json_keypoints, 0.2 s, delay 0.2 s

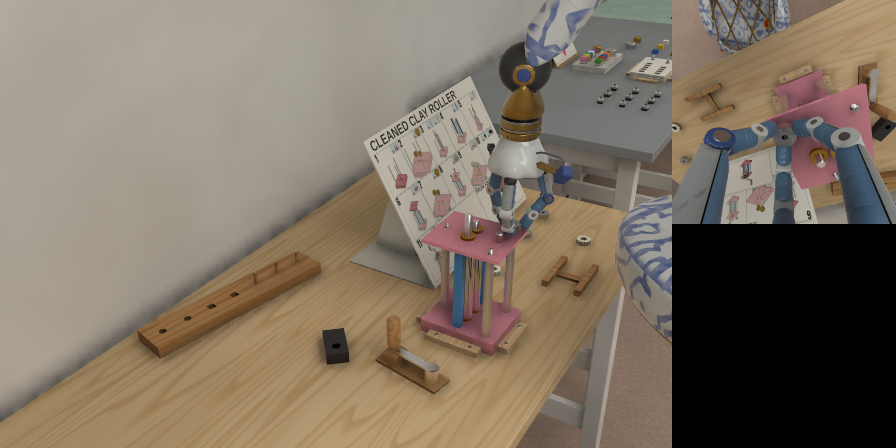R 307 241 197, -1 1 -100, 38 92 0, 20, tips 0 -17 145, 17 9 146, -15 8 146. Base. Camera -532 914 785, 80 -35 -48, -42 -91 -5
{"arm": {"points": [308.2, 240.2, 317.0, 300.0, 222.6, 196.9, 315.0, 259.2, 197.1], "thumb": [0.0, -17.2, 145.3], "index": [16.7, 8.7, 145.7], "middle": [-15.2, 8.4, 145.8]}, "base": [0.0, 0.0, 0.000]}

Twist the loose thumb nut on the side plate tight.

{"arm": {"points": [307.2, 240.3, 317.5, 295.5, 237.6, 197.5, 319.2, 244.6, 197.6], "thumb": [0.0, -5.7, 139.4], "index": [-1.5, 0.2, 135.8], "middle": [2.1, -1.0, 136.1]}, "base": [0.1, 0.0, 0.000]}
